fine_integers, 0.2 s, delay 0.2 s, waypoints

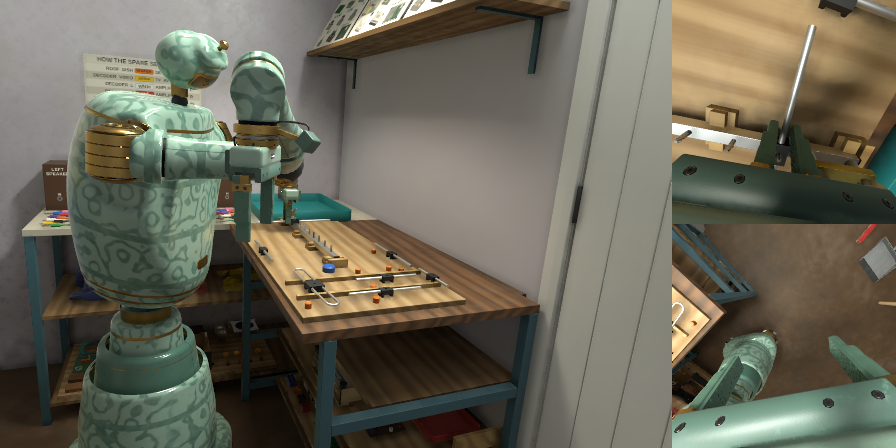R 412 -390 271, 0 0 -100, 0 -100 0, 110. L 243 561 59, 0 0 -100, -49 87 0, 16. Base. Camera 614 -1061 440, -11 97 -23, 99 13 6
41163,-38973,27107,31405,6,12,11000,24308,56104,5877,7947,-30379,29,1624,0,0,0

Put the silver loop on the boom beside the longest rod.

41217,-39022,27068,31420,-2,-3,11000,24733,55035,11474,8127,-30423,3,1624,-12,17,2
